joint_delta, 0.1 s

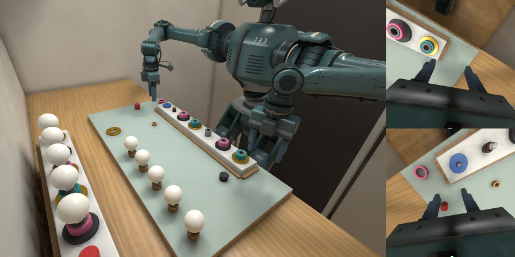R joints 100 67 -105 122 -90 83 -111, 378 -279 917, 0 0 -100, 26 96 0, 50. L joints 116 76 -116 131 -86 86 -112, 331 298 949, 0 0 -100, -26 97 0, 70. Torso joints 370. Base. Camera 775 523 1287, -54 -66 -52, -80 60 5

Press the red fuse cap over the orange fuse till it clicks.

R506498478414505484415490 L501500501500501501500500 B500500500
